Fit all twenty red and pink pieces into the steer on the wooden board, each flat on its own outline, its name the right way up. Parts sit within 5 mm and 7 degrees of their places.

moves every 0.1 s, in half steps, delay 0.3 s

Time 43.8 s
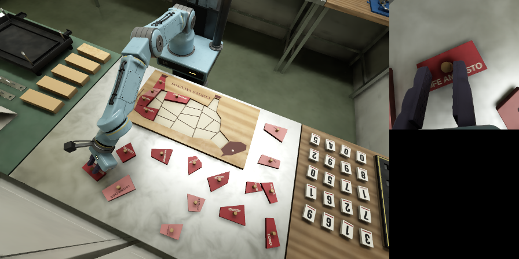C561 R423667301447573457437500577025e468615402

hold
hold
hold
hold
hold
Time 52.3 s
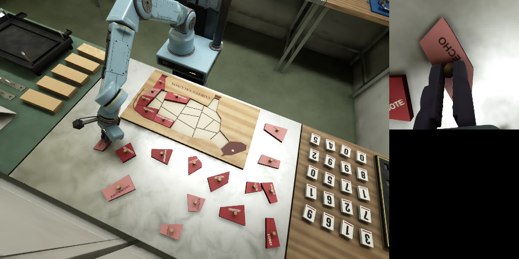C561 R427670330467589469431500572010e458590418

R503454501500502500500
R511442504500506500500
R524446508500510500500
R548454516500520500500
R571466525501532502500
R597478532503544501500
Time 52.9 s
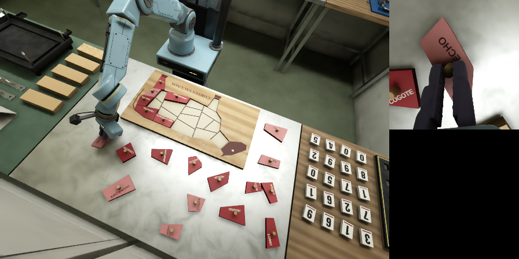C561 R428662330467589469433500574010e460586420

R616484540502552499500
R625488544500556500500
R625492544501558502500
R627496543503558501500
R629496543502558499500e571500494
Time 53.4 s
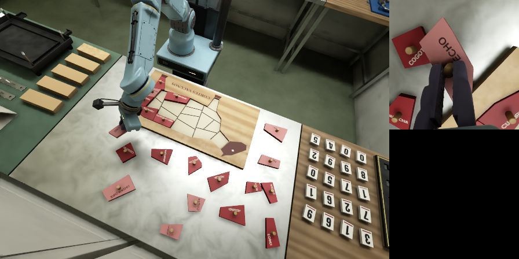C561 R450653338459589482461500592010e478576421

R627500543502558499500e564504494
R630504544503558501500e567510491
R632508543503556501500
R630510544500556500500
R632512543500558500500
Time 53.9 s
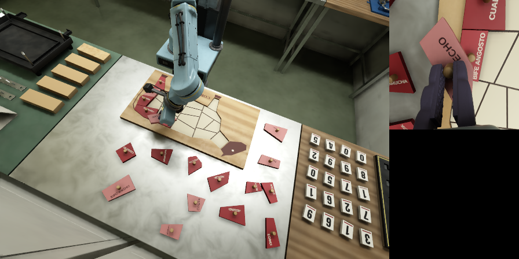C561 R485652350455589506514500599010e500573421

R632514543502558499500
R613514537502548499500
R591512530502540499500
R564518520502528499500
R539526512500516500500
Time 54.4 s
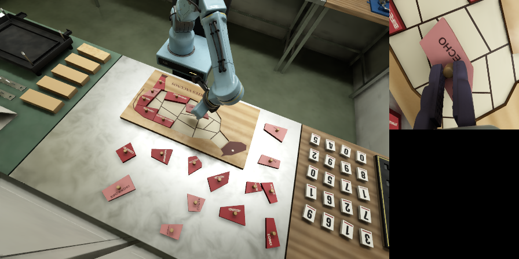C561 R521654362464589528563501578010e517577419

R516530505500508500500
R505530502
R500520500
hold
hold
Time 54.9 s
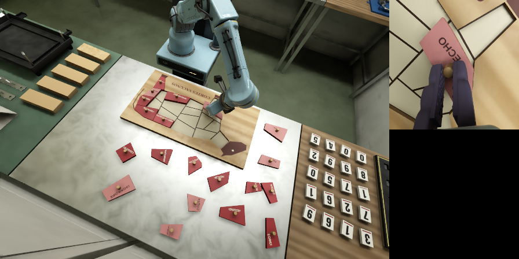C561 R536660367471589536579500562010e523581417

hold
R500504500
R499508503
R499512503
R501514502
R503516501
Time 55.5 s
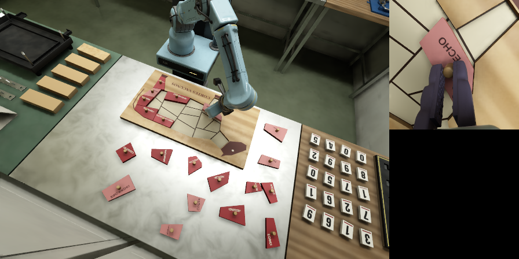C561 R536663367472589536579500562010e523582416

R504514503
R503510501
hold
R500502500
hold
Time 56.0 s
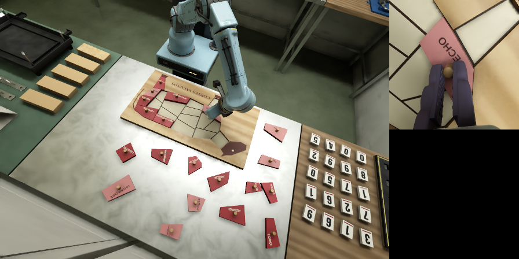C561 R536667367472589536579500562010e524584416

R500502500
hold
R500502500500500500510
hold
hold
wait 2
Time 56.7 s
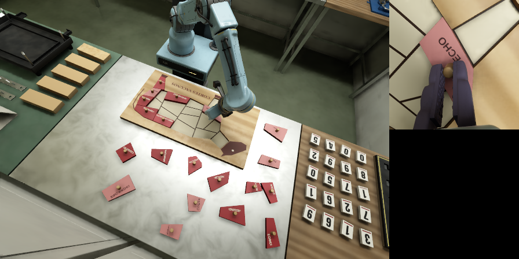C561 R536667367471589536579501562010e524584416

hold
R503478501
R503458501500500500505
R501446502
R501450502
R501468502
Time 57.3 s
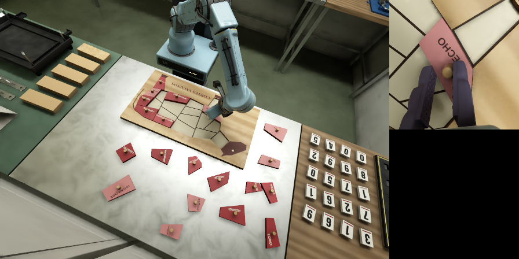C561 R537666367472589536579500562020e524583416

R500492500
hold
hold
hold
B500506500
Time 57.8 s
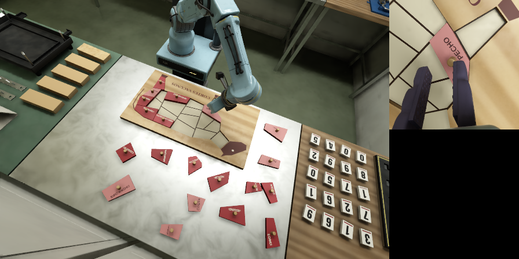C561 R537656368472589536579500562025e523579419

B500517500
B500530500
B500541500
B500549499
B500556499
B500560500
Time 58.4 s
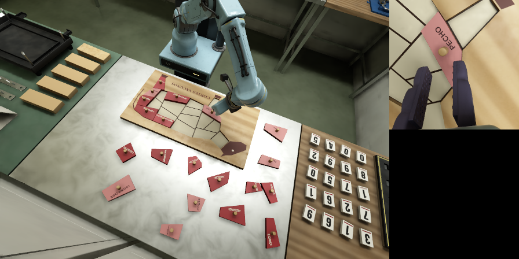C561 R543656365472589536579500562025e530579416

B500561500
B500560500
B500556500
B500549499
B500541499
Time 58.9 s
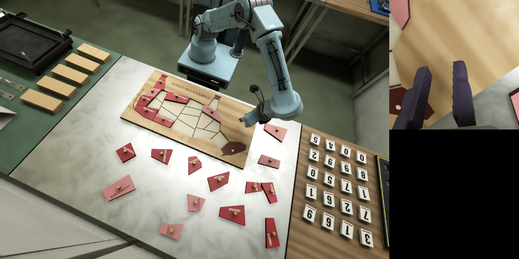C561 R571656353472589536579500561025e558579405

B500531500
B500516500
hold
hold
hold
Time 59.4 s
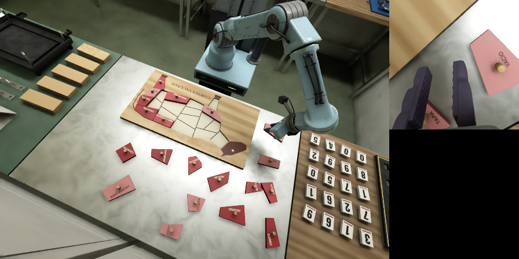C561 R595656343472589536579500561025e581579395

hold
hold
R506504504496500496500
R516506505488500490500
R533502512478500482500
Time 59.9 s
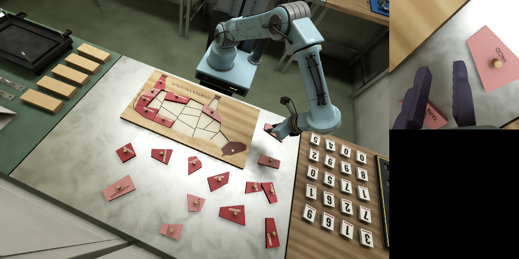C561 R595656343472589536579500561025e582579394

R547502517470500475500
R550512520464500473500e477452543
R549526518464502473500
R539530514473502478500
R525528510484500486500
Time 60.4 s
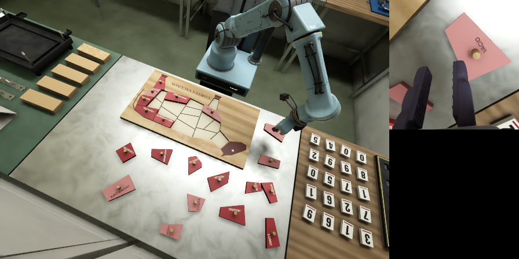C561 R603657346486597518579500562025e579572400

R512520505492500493500
R504508503496500497500
R500502500
hold
hold
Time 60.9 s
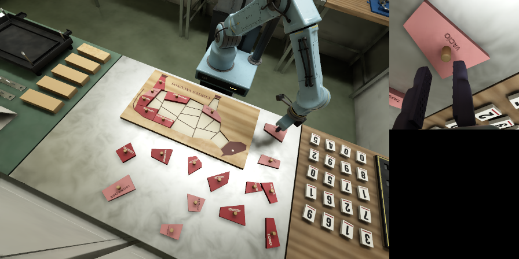C561 R611664349500600500579500561025e577567406

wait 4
R498500501
hold
hold
hold
R500510500
R500520500
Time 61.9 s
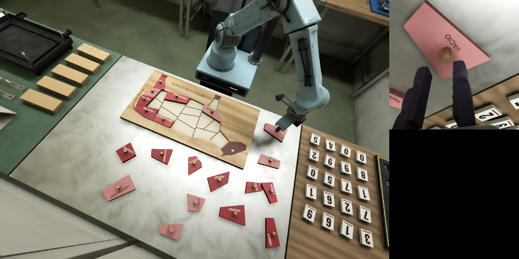C561 R610664349500600500579500561025e577566406

R500526500
R497526499
R496520497
R496512497500500500474
hold
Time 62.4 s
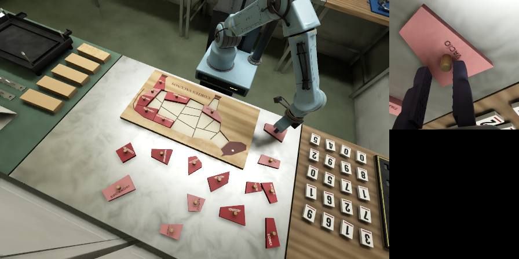C561 R610669349500600500579500561025e577568404

hold
hold
hold
hold
hold
hold
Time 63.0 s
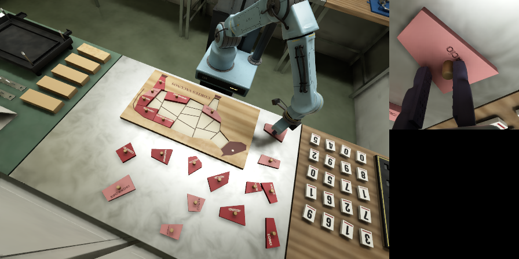C561 R610671348500600500579500561025e577569403

hold
hold
hold
hold
R500478500
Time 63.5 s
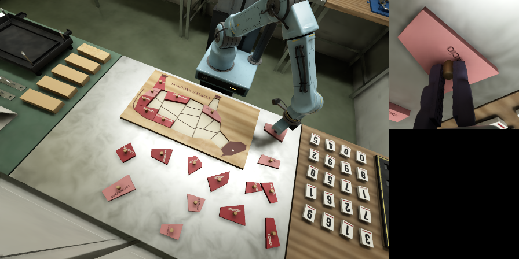C561 R610671348500600500579500561010e577569403

R498454501
R490444503
R477448503
R454456510
R432466516500498500500
R407478520
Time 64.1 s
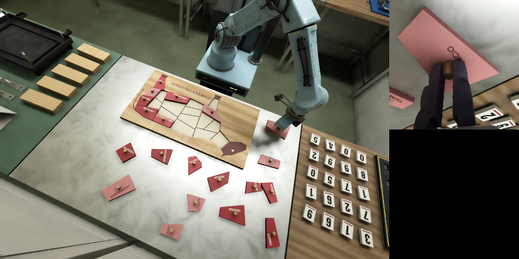C561 R609663349500600500579500561010e576566407

R388486523500498500500
R378490525500496500500
R381490526500496500500
R381492526
R378494525500498500500
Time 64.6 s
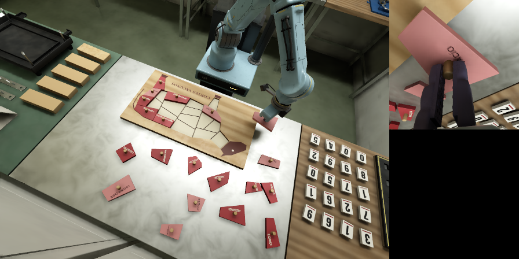C561 R588654353500600500578500562010e564557416

R378498525500496500500
R378500525
R380502524501498502500
R380504524501496502500
R378506525
